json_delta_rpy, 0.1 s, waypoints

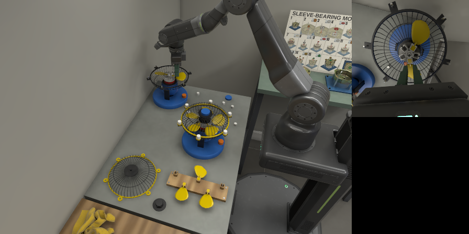R 622 -211 162, -1 0 -100, 30 -95 0, 13. Base. Camera 287 779 862, 24 -68 -69, -95 -31 -2

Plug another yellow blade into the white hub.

{"arm": {"position": {"x": -3.9, "y": 7.4, "z": 19.1}, "rotation": {"roll": -0.1, "pitch": -0.2, "yaw": 0.0}}, "base": {"forward": 0.3, "left": 0.0, "turn_left": 0.0}}
